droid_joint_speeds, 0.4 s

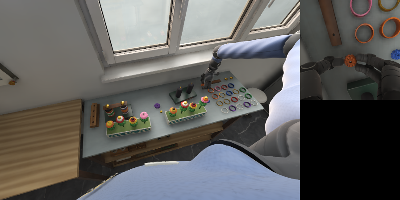R joints 83 58 -122 69 -51 8 -60, 744 -701 776, 1 0 -100, -97 26 -1, 28, tips 0 -27 158, 15 24 160, -15 24 160. Torso joints 847. Base. Head -15 55. Camera 127 -29 1652, 55 -14 -82, -26 -97 0

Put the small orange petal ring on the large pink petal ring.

[0.32, 0.20, 0.01, 0.40, -0.28, -0.13, 0.10, 0.84, 0.000, 0.000, 0.000, 0.000, 0.000, 0.000, 0.000, 0.000, 0.000, 0.004, 0.000, 0.000, 0.002, 0.00, 0.00]
